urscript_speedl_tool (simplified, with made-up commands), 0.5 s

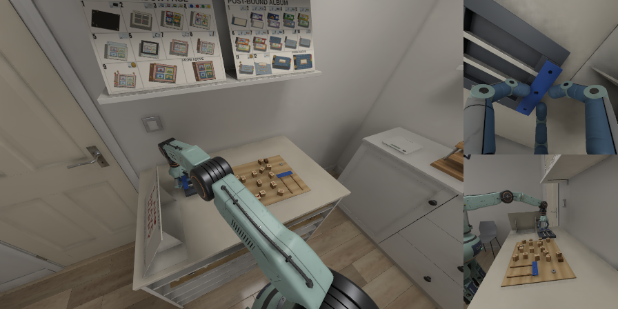R -271 682 552, 4 100 3, -92 4 -40, 29, tips 0 -26 133, 18 11 132, -16 11 132. Base. Camera 722, 0 65 76, 100 0 0

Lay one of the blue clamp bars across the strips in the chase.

speedl(in_tool([0.001, 0.001, 0.022, 0.00, 0.00, 0.00]), a=5)
rq_move(231)
set_thumb([0.000, 0.000, 0.000])
set_index([0.000, 0.000, 0.000])
set_middle([0.000, 0.000, 0.000])
set_base([0.000, 0.000, 0.000])
